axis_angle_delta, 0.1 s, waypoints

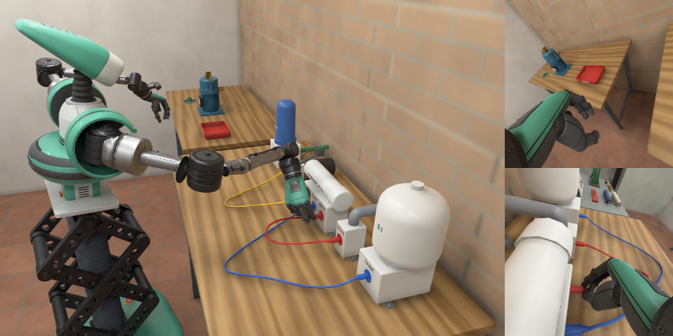R 591 -461 55, 36 -11 -93, -57 -81 -12, 1, tips 14 40 124, 24 56 126, 5 56 125, -10 42 56, -22 42 51. L 420 426 152, 8 -12 -99, -82 -57 0, 30, tips 15 -24 124, 24 -69 125, 6 -69 125, -10 -40 66, -21 -39 60. Base. Camera -134 -1327 793, 45 77 -45, 86 -51 -1

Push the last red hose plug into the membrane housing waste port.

right position: -0.2 0.0 0.0; rotation: 0.02 -0.36 0.93 1.0; gripper: 0.0; thumb: 0.7 4.3 -2.7; index: -0.6 -2.5 -1.3; middle: 0.0 -2.2 -1.3; ring: 0.0 0.0 0.0; little: 0.1 -0.1 0.1
left position: 0.3 -0.1 -0.1; rotation: 0.32 0.95 -0.01 0.2; gripper: 3.1; thumb: 0.0 0.0 0.0; index: 0.0 -0.2 0.0; middle: 0.0 -0.1 0.0; ring: 0.0 0.0 -0.1; little: 0.0 0.0 0.0
base: 0.1 0.0 0.1
